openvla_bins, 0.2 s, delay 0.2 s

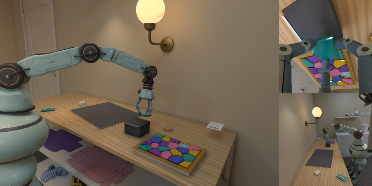R 33 123 1055, -11 99 12, 99 10 2, 42, tips 0 -30 146, 25 14 146, -25 15 146. Base. Camera 493, 2 -97 -23

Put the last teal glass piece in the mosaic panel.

129 129 127 128 128 128 49 128 128 128 128 128 128 128 128 128 128 128 128
